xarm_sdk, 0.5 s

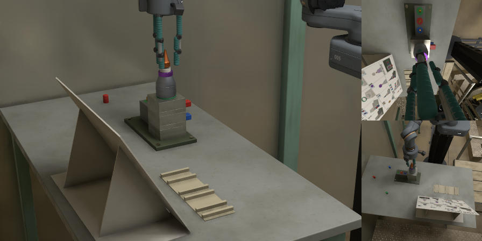R 557 -282 236, 2 2 -100, -73 -68 -3, 46. Camera 1237 1213 719, -40 -83 -38, -90 44 -2
arm.set_servo_cartesian([556.7, -281.8, 235.7, -178.3, 0.3, -46.9])
arm.set_gripper_position(303)

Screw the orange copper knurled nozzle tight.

arm.set_servo_cartesian([555.4, -282.8, 234.6, -179.9, 0.3, -4.4])
